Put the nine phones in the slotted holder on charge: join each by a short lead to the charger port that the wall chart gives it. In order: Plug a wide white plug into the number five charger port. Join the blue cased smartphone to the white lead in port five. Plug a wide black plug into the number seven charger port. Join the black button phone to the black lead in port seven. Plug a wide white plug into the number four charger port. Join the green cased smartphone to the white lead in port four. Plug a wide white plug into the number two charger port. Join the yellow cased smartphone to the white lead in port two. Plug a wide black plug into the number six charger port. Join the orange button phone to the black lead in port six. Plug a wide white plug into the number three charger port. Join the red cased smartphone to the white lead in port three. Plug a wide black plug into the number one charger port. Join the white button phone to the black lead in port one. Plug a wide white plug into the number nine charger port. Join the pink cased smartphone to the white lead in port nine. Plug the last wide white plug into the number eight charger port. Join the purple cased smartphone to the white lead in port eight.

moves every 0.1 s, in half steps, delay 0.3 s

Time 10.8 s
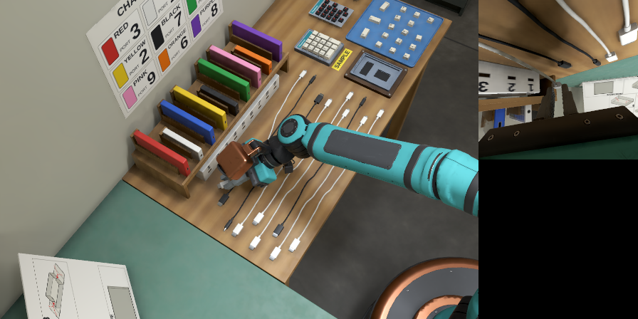C561 R484779389419556483527509404015

R580416539498542502500
R578436550496544501500
R570468567496544499500
R561502584496544499500
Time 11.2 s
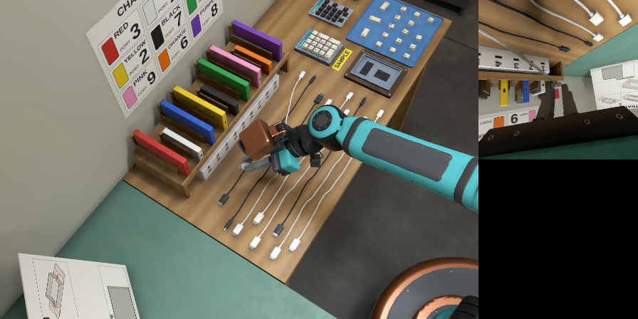C561 R497764394417555499505507400015

R548536593498544500500
R534560597498542502500
R510580592496542499500
R490592582496542499500
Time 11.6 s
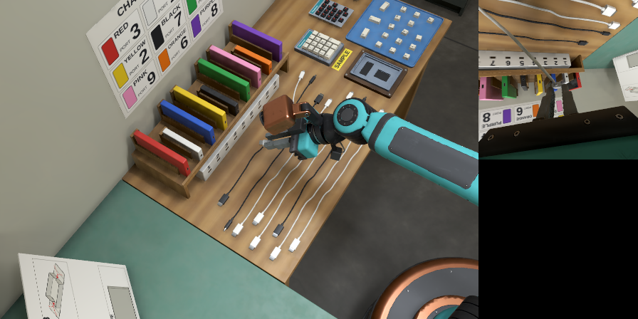C561 R508763408419556520478503403015

R466596567496540499500
R451592551498534500500
R445576540500524500500
R449558532500514500500
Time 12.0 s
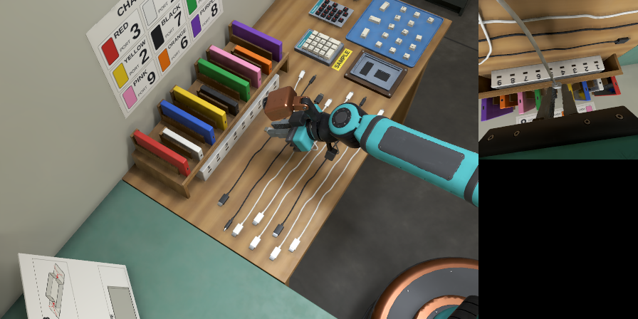C561 R507778423427556538454500411015

R458536526
R470522518
R484510509
R495502503
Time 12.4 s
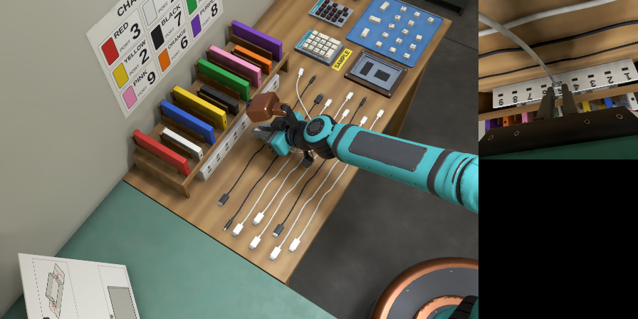C561 R498790430432557546444500417015

hold
hold
hold
hold
